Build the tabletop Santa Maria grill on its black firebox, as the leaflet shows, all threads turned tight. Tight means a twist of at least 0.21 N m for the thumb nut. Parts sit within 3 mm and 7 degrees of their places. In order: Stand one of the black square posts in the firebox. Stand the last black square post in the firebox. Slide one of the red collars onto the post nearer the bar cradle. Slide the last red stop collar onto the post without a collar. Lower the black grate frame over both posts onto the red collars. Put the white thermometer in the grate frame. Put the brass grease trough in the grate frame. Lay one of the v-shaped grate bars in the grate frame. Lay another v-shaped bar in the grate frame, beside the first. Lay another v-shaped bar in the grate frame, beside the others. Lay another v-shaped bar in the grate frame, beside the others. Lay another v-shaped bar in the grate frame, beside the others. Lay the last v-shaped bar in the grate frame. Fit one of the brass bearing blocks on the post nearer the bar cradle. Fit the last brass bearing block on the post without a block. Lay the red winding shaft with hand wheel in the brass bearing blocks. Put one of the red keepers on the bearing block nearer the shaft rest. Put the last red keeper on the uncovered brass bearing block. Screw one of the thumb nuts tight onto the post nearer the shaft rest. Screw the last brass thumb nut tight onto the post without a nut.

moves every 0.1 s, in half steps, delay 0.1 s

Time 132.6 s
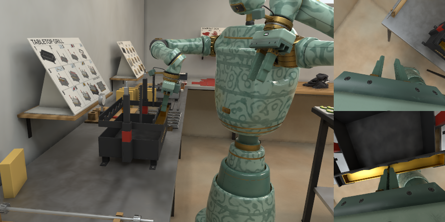C515 R497575529482598502510500600004e488512597 L558525430466592482467506594028e642505436

R502502501500500500514
R500500500
hold
hold
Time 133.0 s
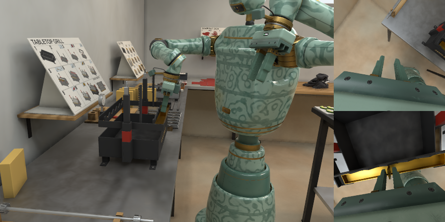C515 R497576529482598502510500600018e488512597 L558525430466592482467506594028e642505436

hold
hold
hold
R506476501
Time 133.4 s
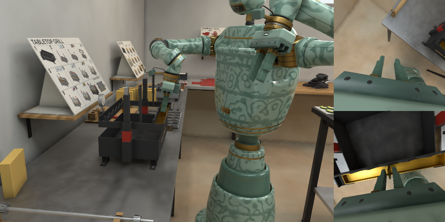C515 R497575529482598502510500600018e488512597 L558525430466592482467506594028e642505436

R511454501
R511448501
R509458500
R506474501
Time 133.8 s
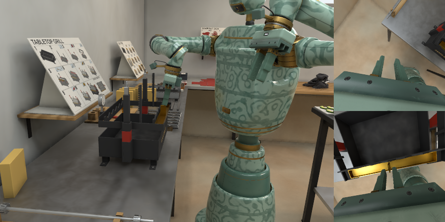C515 R499566529482598501510500600018e488506597 L558525430466592482467506594028e642505436

hold
hold
hold
B500501498
B500507492
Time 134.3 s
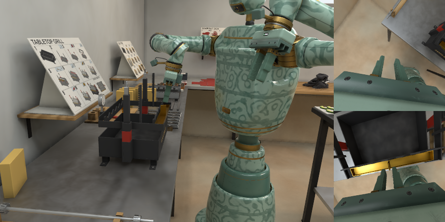C515 R499565529482598502510500600018e488506597 L558525430466592482467506594028e642505435

B500515484
B500523475
B501530466
B501536458
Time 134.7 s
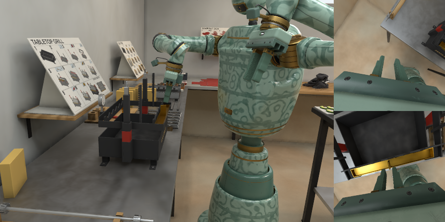C515 R500565529482598503517500599018e494506597 L552525425464592484473506596028e636505425

B501542452
B502547447
B502550444
B502551443
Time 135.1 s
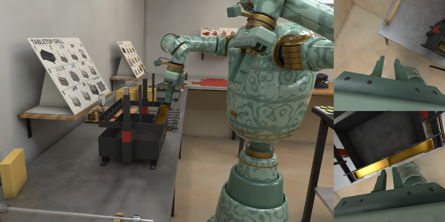C515 R502565527482598506531500595018e506506595 L538525417462592490488506599028e621505404

B502552441
B502551442
B502549445
B502545450
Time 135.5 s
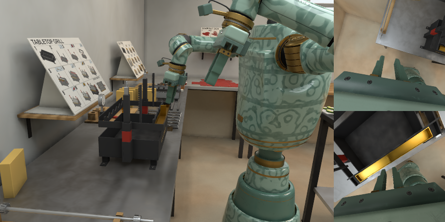C515 R504565524484598508547500588018e519506591 L520525410461592496505506600028e600505383

B502540454
B501534460
B500528468
B500521477
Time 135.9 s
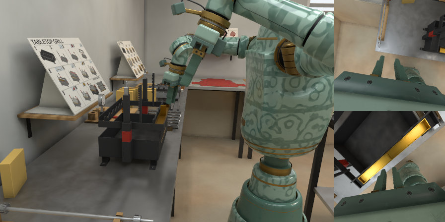C515 R505565523485598510557500582018e528506587 L507525407461592501517506598028e584505371

B500512487
hold
hold
hold
